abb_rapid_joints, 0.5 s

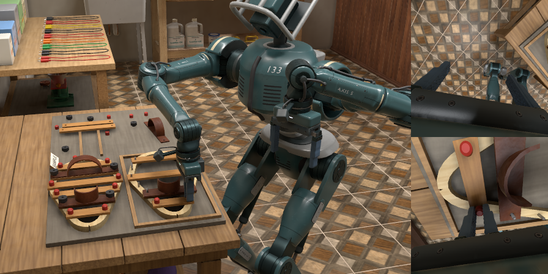R joints 91 7 -104 82 -86 76 102, 454 32 55, -1 1 -100, -46 -89 0, 15. L joints 118 71 -93 110 107 -108 42, 380 342 274, 0 0 -100, 0 -100 0, 110. Torso joints 254. Base. Camera 1371 1055 855, -63 -66 -41, -72 69 0
T_ROB_R: MoveAbsJ [91.5,6.8,-104.1,82.2,-86.0,76.0,102.2], vmax, fine, tool0;
T_ROB_R: g_MoveTo 14.8;
T_ROB_L: MoveAbsJ [117.6,71.4,-93.2,110.5,106.8,-108.0,41.5], vmax, fine, tool0;
T_ROB_L: g_MoveTo 110.0;
Set_torso [254.1];
Set_base [0.0,0.0,0.0];

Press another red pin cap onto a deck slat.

T_ROB_R: MoveAbsJ [91.6,6.8,-104.0,82.5,-85.9,76.1,102.3], vmax, fine, tool0;
T_ROB_R: g_MoveTo 25.5;
T_ROB_L: MoveAbsJ [117.6,71.4,-93.2,110.6,106.8,-107.9,41.6], vmax, fine, tool0;
Set_base [-0.2,-0.2,0.0];
